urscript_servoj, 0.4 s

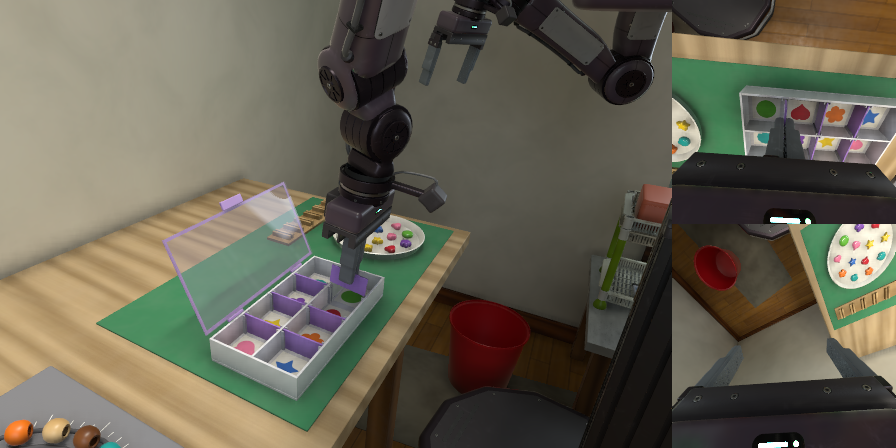R joints 0 13 -34 133 2 -114 49, 376 -74 1066, 26 -4 -96, 25 97 2, 110. L joints 68 83 -123 115 -32 -27 117, 280 381 848, 12 2 -99, -15 99 0, 1. Torso joints 871. Camera -19 819 1169, 54 -73 -42, -79 -61 3
servoj([-0.0057, 0.2315, -0.5857, 2.3218, 0.0277, -1.9864, 0.8569]) # right
rq_move(0) # right
servoj([1.1899, 1.4508, -2.1523, 2.0107, -0.5571, -0.4716, 2.0497]) # left
rq_move(252) # left
set_torso([0.871])

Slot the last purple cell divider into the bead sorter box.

servoj([1.1740, 1.4004, -2.1515, 1.9634, -0.5684, -0.4427, 2.0764]) # left
rq_move(255) # left
